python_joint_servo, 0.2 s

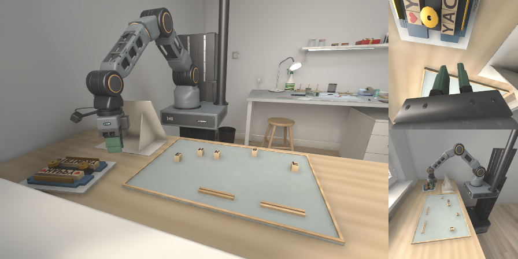R joints 4 45 86 0 49 57, 586 -34 81, 1 0 -100, -87 -49 -1, 20. Torso joints 458. Base. Camera 996 361 312, -89 -31 -33, -32 95 -1
arm.servo_j([0.066, 0.781, 1.493, 0.003, 0.857, 0.989])
arm.gripper.move(0.020)
torso.move(0.458)
base.move(0.000, 0.000, 0.000)

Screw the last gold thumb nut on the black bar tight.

arm.servo_j([0.015, 0.717, 1.613, 0.001, 0.807, 0.656])
